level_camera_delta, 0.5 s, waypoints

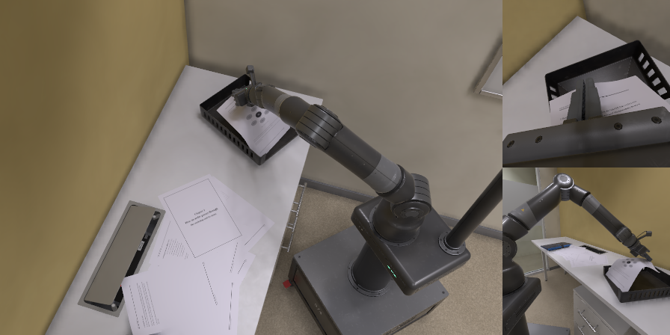R 2 1452 1310, -47 62 63, 80 -1 60, 2. Camera 1599, 3 83 55, 100 -4 0

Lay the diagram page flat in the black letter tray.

R464577544500500500503
